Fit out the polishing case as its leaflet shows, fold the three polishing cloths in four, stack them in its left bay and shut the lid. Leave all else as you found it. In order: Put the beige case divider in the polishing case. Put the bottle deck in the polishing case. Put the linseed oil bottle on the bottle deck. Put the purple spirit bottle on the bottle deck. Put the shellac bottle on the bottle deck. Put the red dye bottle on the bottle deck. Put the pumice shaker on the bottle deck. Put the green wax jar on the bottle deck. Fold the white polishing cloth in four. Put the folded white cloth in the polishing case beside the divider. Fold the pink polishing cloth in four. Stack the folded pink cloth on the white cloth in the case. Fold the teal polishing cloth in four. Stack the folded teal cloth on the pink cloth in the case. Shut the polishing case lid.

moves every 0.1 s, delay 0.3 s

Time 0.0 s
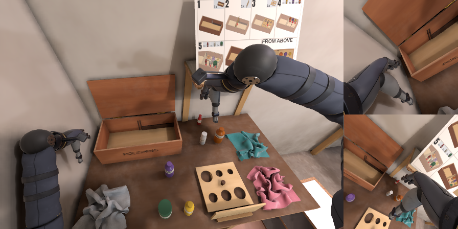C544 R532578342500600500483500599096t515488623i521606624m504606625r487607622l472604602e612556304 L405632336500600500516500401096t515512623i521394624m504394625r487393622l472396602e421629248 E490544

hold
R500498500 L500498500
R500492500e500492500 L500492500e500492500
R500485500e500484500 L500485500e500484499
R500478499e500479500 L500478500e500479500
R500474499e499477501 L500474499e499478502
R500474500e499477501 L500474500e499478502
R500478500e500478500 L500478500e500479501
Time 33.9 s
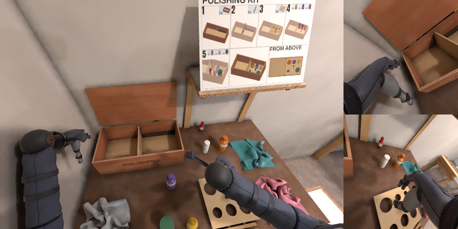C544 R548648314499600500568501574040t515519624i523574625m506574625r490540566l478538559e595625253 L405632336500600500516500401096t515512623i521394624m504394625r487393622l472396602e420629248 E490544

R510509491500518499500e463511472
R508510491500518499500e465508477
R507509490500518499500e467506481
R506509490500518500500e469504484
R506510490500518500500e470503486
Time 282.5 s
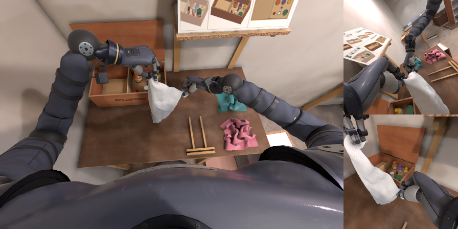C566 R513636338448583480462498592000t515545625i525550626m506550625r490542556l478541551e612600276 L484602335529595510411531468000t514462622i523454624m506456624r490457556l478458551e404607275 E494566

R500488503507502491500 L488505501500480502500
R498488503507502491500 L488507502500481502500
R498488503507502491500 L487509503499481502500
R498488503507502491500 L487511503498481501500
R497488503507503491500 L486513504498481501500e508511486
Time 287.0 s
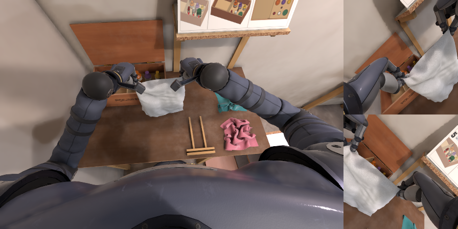C566 R514618345493598520468479592000t516545625i525550626m506550625r490542556l478541551e598603290 L462618341503598521485521403000t515461622i524454624m506457624r490457556l478458551e412620256 E494566

R499497499501501500500 L503504500498500497500
R499493498503502501500 L507508499497501493500
R499489496505503501500 L511512498496501488500
R498486496506503501500e498500502 L513516497495501484500
R498485495506503501500 L515518497494501483500
R498484496506504501500 L515518497494501483500
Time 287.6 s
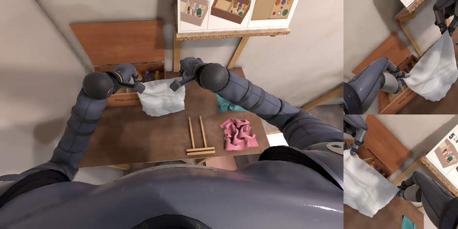C566 R513616345493597523470476592000t516545625i525550626m506550625r490542556l478541551e597604290 L464620340510598518485520403000t515461622i524454624m506457624r490457556l478458551e413621254 E494566

R498485495506504502500 L516518498494501483500m497518486
R498485496507504502500 L516519498494502483500
R498485495507504502500 L516519497494502483500
R498485495507504502500 L515518497495501483500t506463478
R499487496506503501500 L513516497495501485500
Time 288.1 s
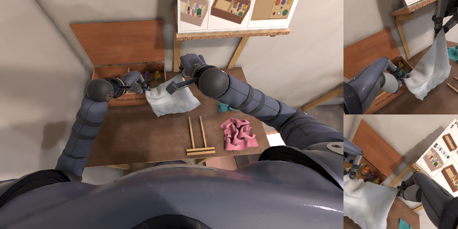C566 R512608343492594534476465591000t516545625i525550626m506550625r490542556l478541551e595605291 L474630339540591507488512401000t515461622i524454624m506456624r490457556l478458551e417624247 E494566

R499489497505503501500 L511514498496501487500
R499491498503502501500 L509511499497501490500
R499494499502502500500 L506508499498500493500
R500496500502501500500 L503504499499500497500
hold
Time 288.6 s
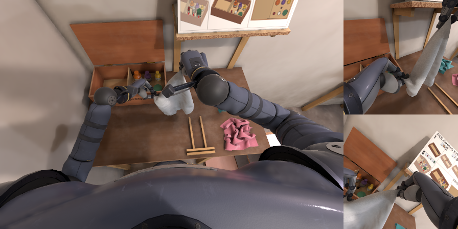C566 R511601341492589545483454587000t516545625i525550626m506550625r490542556l478541551e591607291 L482638337564577498488507401000t515461622i524454624m506456625r490457556l478458551e419625242 E494566

R500500499
hold
hold
hold
Lt504473486i495512494m498510491r500500501l500500501
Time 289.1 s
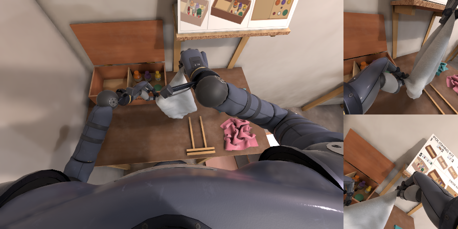C566 R511600341492588547484453587000t516545625i525550626m506550625r490542556l478541551e591607291 L483640337567574496488506401000t515461622i524454624m506455625r490457556l478458551e420625242 E494566

Lt501497498i500492500m500488499r500503503l500500503
Lt500517502i500477501m500475500r500503507l500501505
Lt500522503i500477501r500501508l500502504
Lt499522503i499479500m500480501r500500506l500501502
Lt500509501i499491500m500491501l500500502
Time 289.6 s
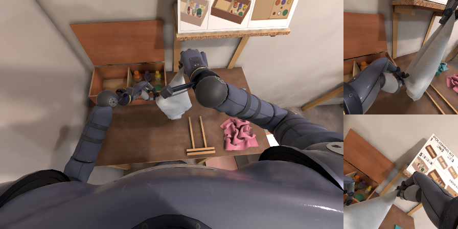C566 R511600341492588547484453587000t516545625i525550626m506550625r490542556l478541551e591607291 L483640337567574496488506401000t516459621i525448625m506448624r490459558l478459553e420625242 E494566

Lt500502500m500496500
Lt500499500
Ll501501502
hold
hold
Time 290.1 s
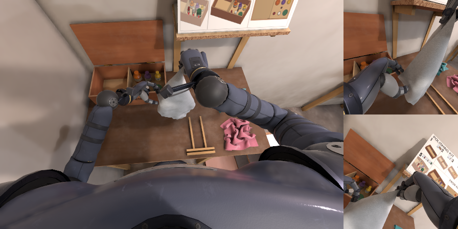C566 R511600341492588547484453587000t516545625i525550626m506550625r490542556l478541551e591607291 L483640337567574496488506401041t515482624i524425626m506425625r490460566l478460558e420625242 E494566

hold
L493498498499500498500
L485497496498500497500
L477495493498500496500
L470493491498500494500
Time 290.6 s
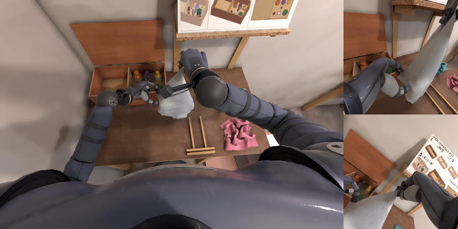C566 R511600341492588547484453587000t516545625i525550626m506550625r490542556l478541551e591607291 L483640336567574496488506401040t515481624i524425626m506425625r490460566l479461559e419625241 E494566

L467492491497501493500
L468493491497501494500
L472494492498500495500
L477494493498500495500
L482496495498500496500
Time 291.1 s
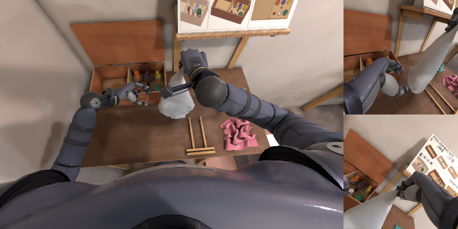C566 R511600341492588547484453587000t516545625i525550626m506550625r490542556l478541551e591607291 L469636333574567493488502401040t515481624i524425626m506425625r490460566l479461559e408621236 E494566

L487497496
L493498498499500499500
hold
hold
hold
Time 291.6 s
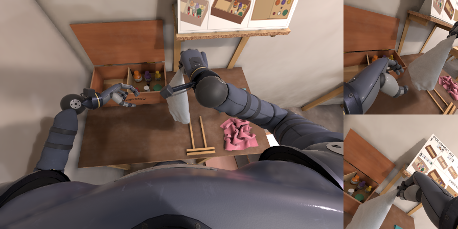C566 R511600341492588547484453587000t516545625i525550626m506550625r490542556l478541551e591607291 L459633329578562491489500401040t515481624i524425626m506425625r490460566l479461559e402618232 E494566

hold
hold
hold
hold
hold
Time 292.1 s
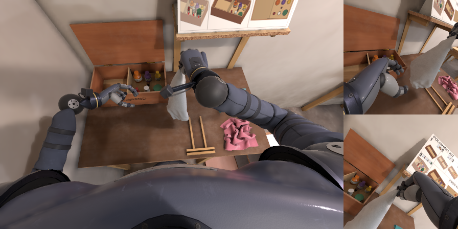C566 R511600341492588547484453587000t516545625i525550626m506550625r490542556l478541551e591607291 L458633329578562491488500401040t515481624i524425626m506425625r490460566l479461559e402618232 E494566

hold
hold
hold
hold
hold
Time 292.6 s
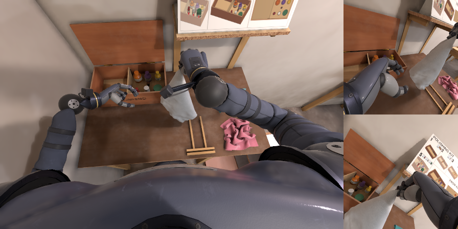C566 R511600341492588547484453587000t516545625i525550626m506550625r490542556l478541551e591607291 L458633329578562491488500401040t515481624i524425626m506425625r490460566l479461559e402618232 E494566

hold
hold
hold
hold
hold
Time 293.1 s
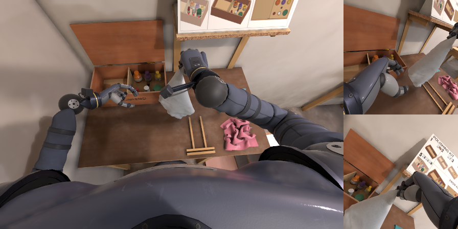C566 R511600341492588547484453587000t516545625i525550626m506550625r490542556l478541551e591607291 L458633329578562491488500401040t515481624i524425626m506425625r490460566l479461559e402618233 E494566

hold
hold
hold
hold
hold
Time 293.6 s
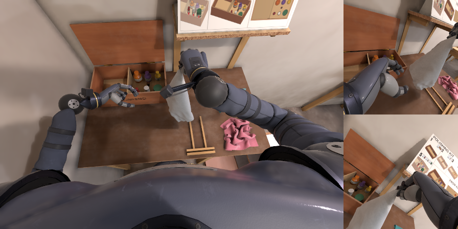C566 R511600341492588547484453587000t516545625i525550626m506550625r490542556l478541551e591607291 L458633329578562491488500401040t515481624i524425626m506425625r490460566l479461559e402618232 E494566

hold
hold
hold
hold
hold
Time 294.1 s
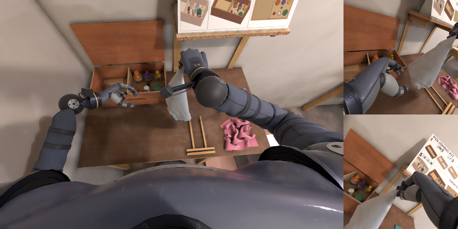C566 R511600341492588547484453587000t516545625i525550626m506550625r490542556l478541551e591607291 L458633329578562491488500401040t515481624i524425626m506425625r490460566l479461559e402618232 E494566

hold
hold
hold
hold
hold
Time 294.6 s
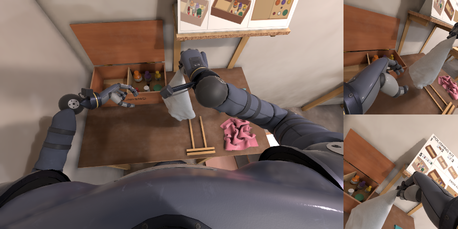C566 R511600341492588547484453587000t516545625i525550626m506550625r490542556l478541551e591607291 L458633329578562491488500401040t515481624i524425626m506425625r490460566l479461559e402618233 E494566

hold
hold
hold
hold
hold
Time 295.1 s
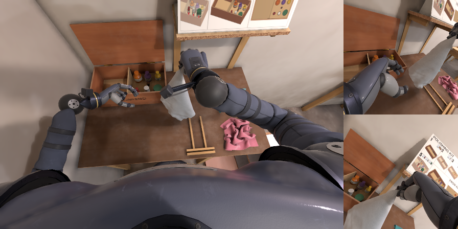C566 R511600341492588547484453587000t516545625i525550626m506550625r490542556l478541551e591607291 L458633329578562491488500401040t515481624i524425626m506425625r490460566l479461559e402618232 E494566

hold
hold
hold
hold
hold
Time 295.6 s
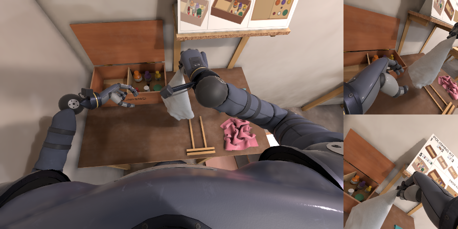C566 R511600341492588547484453587000t516545625i525550626m506550625r490542556l478541551e591607291 L458633329578562491488500401040t515481624i524425626m506425625r490460566l479461559e402618233 E494566

hold
hold
hold
hold
hold
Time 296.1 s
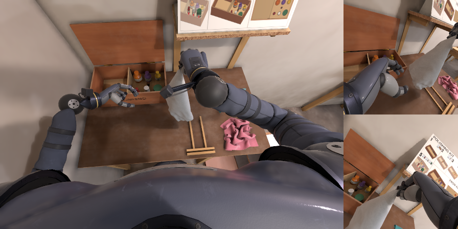C566 R511600341492588547484453587000t516545625i525550626m506550625r490542556l478541551e591607291 L458633329578562491488500401040t515481624i524425626m506425625r490460566l479461559e402618233 E494566

hold
hold
hold
hold
hold
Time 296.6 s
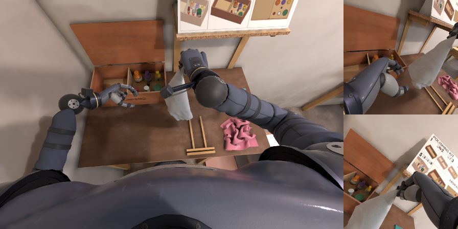C566 R511600341492588547484453587000t516545625i525550626m506550625r490542556l478541551e591607291 L458633329578562491488500401040t515481624i524425626m506425625r490460566l479461559e402618232 E494566

hold
R500499500500497500500
R500499499500493500500
R500500498499489500500
R500500497499486500500e525485497
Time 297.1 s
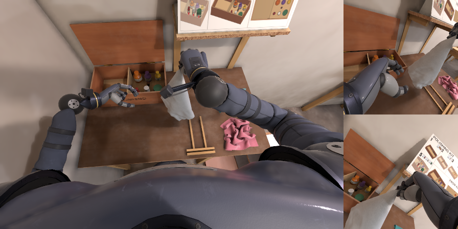C566 R511600341492588546484453587000t516545625i525550626m506550625r490542556l478541551e591607291 L458633329578562491488500401040t515481624i524425626m506425625r490460566l479461559e402618232 E494566

R500499497500485500500
R499499497500484500500 L500500500
R499500497499484500500
R499499497499484500500
R499499497500484500500m498480487
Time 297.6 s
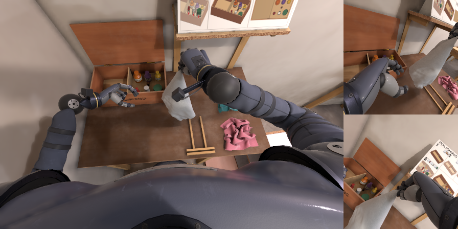C566 R511599340482588543464453581000t516545625i525550626m506550624r490542556l478541551e603599289 L458633329578562491488500401040t515481624i524425626m506425625r490460566l479461559e402618232 E494566

R499499497500484500500
R499499498500484500500
R499500498499484500500
R499500498499485500500
R499499497499485500500
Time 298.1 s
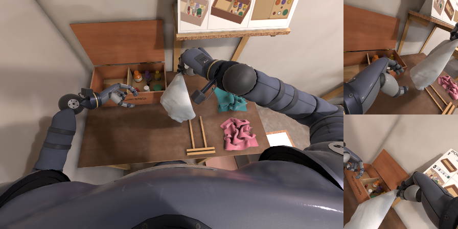C566 R510599338471589535441454567000t516545625i525550626m506549624r490542556l478541551e614589287 L458633329578562491488500401040t515481624i524425626m506425625r490460566l479461559e402618233 E494566

R499499498499484500500
R499499498500484500500
R499500498500484500500
R499500497499484500500
R498499498499485500500
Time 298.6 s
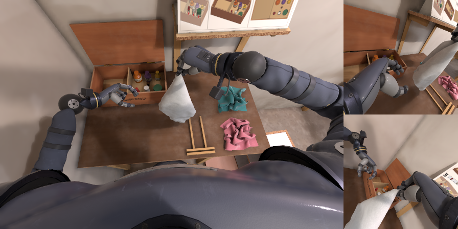C566 R509599337463590525424455548000t517545625i525551626m506548624r490542556l478541551e621578288 L458633329578562491488500401040t515481624i524425626m506425625r490460566l479461559e402618232 E494566

R498499498499485500500
R498500498499484500500
R499499497500484500500
R499499497500486500500e495500507
R498499498500488500500
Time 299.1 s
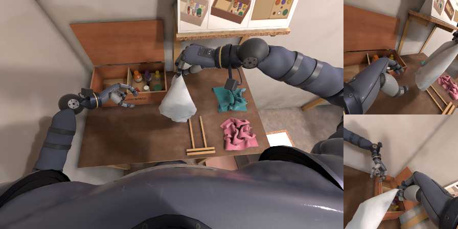C566 R508598335458590513414456525000t518545625i525552626m506545623r490542556l478541551e621572291 L458633329578562491488500401040t515481624i524425626m506425625r490460566l479461559e402618233 E494566

R498500498500491500500
R499500498499494500500
hold
R500499499500498500500
Rm499488491
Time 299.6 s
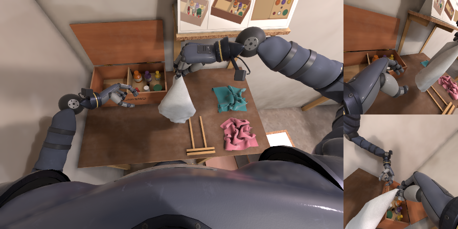C566 R507598334456590503410456506000t518545625i525552626m506544622r490542556l478541551e618573294 L458633329578562491488500401040t515481624i524425626m506425625r490460566l479461559e402618232 E494566

R500501500
Ri490473486m499490493
hold
hold
hold
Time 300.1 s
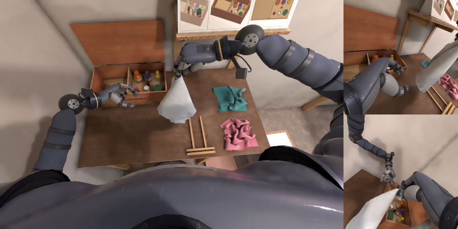C566 R507598333456590502410456504000t518547625i526553626m505540619r490542556l478541551e618573295 L458633329578562491488500401040t515481624i524425626m506425625r490460566l479461559e402618233 E494566

hold
hold
hold
hold
hold
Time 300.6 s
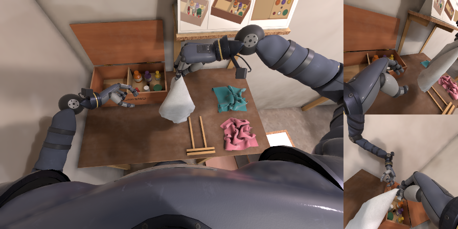C566 R507598333456590502410456504000t518547625i526553626m505540619r490542556l478541551e618573295 L458633329578562491488500401040t515481624i524425626m506425625r490460566l479461559e402618233 E494566

hold
hold
hold
hold
hold
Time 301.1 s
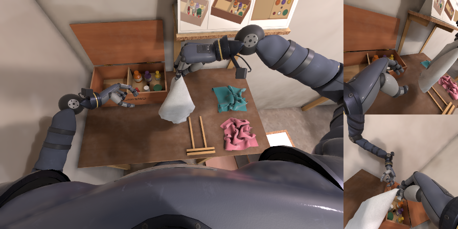C566 R507598333456590502410456504000t518547625i526553626m505540619r490542556l478541551e618573295 L458633329578562491488500401040t515481624i524425626m506425625r490460566l479461559e402618232 E494566

hold
hold
hold
hold
hold
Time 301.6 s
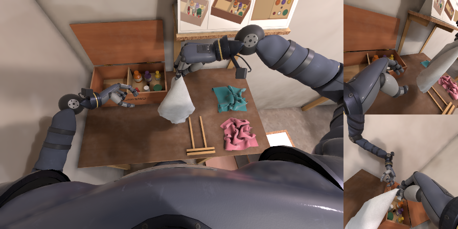C566 R507598333456590502410456504000t518547625i526553626m505540619r490542556l478541551e618573295 L458633329578562491488500401040t515481624i524425626m506425625r490460566l479461559e402618232 E494566

hold
hold
hold
hold
hold
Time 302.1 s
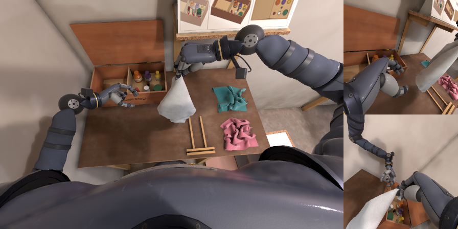C566 R507598333456590502410456504000t518547625i526553626m505540619r490542556l478541551e618573295 L458633329578562491488500401040t515481624i524425626m506425625r490460566l479461559e402618232 E494566

hold
hold
hold
hold
hold
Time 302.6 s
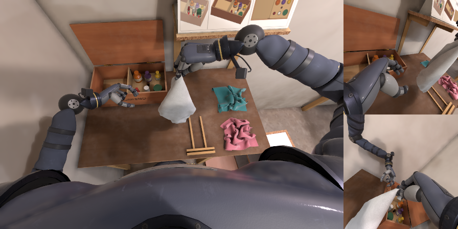C566 R507598333456590502410456504000t518547625i526553626m505540619r490542556l478541551e618573295 L458633329578562491488500401040t515481624i524425626m506425625r490460566l479461559e402618232 E494566

hold
hold
hold
hold
hold
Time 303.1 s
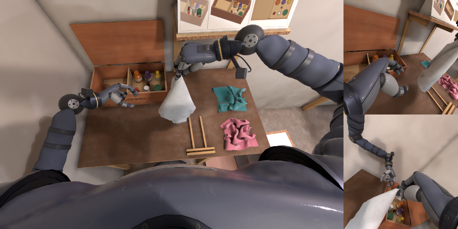C566 R507598333456590502410456504000t518547625i526553626m505540619r490542556l478541551e618573295 L458633329578562491488500401040t515481624i524425626m506425625r490460566l479461559e402618232 E494566

hold
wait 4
L498503499501500501500e505502497
L493508497503499505500e508504492
L485516494504496511500e511505484
L475524490505494517500e515506476
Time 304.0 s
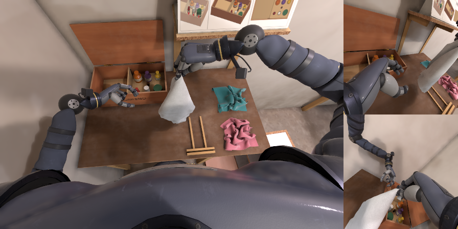C566 R507598333456590502410456504000t518547625i526553626m505540619r490542556l478541551e618573295 L458633329578562491488500401040t515481624i524425626m506425625r490460566l479461559e403618232 E494566

L465530484506493522500e520505468
L456533478504492526500e523503463
L448534471502492530500e524500461
L443532464499492531500e525498460
L443527459496493530500e524495462
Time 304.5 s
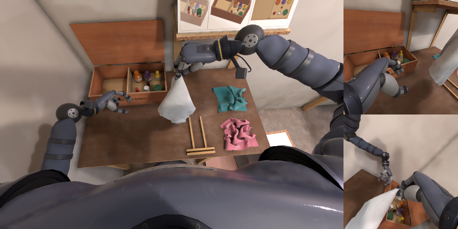C566 R507598333456590502410456504000t518547625i526553626m505540619r490542556l478541551e618573294 L445646324558582503497506400040t515481624i524425626m506425625r490460566l479461559e412621218 E494566

L448520459494494527500e520494468
L458513465494495521500e516494475
L473507476495497514500e511496484
L487503488497499507500e506498493
L496501497499500503500e502499498
